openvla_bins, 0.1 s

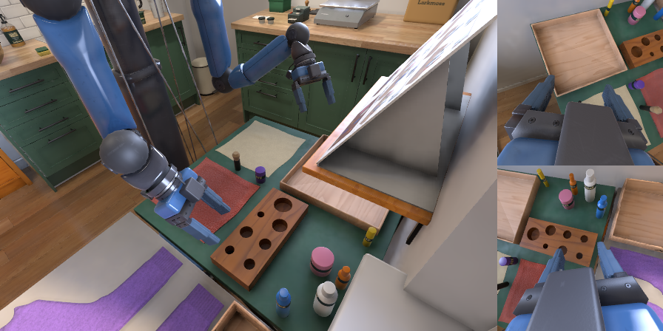R -65 119 524, 65 64 41, -23 68 -70, 65. L 221 -197 818, 30 95 7, -92 31 -23, 94. Base. Camera 608, -7 -73 -68

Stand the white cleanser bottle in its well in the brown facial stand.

145 135 123 130 131 135 166 128 128 128 128 128 128 255 128 128 128
